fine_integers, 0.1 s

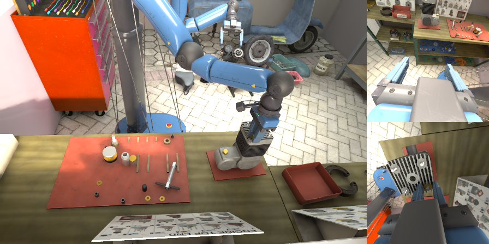R 670 -368 228, 0 0 -100, 58 -82 0, 27. L 407 190 258, 33 -77 -54, -92 -39 0, 94. Base. Camera 612 -946 803, -24 65 -72, 90 43 8
67015,-36775,22828,29936,9518,11,2698,40744,18954,25808,19808,-13121,10786,9400,0,0,0

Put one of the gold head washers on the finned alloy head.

67038,-36779,23591,29948,9526,26,2709,40775,18942,25801,19806,-13119,10786,9400,-8,1,-1
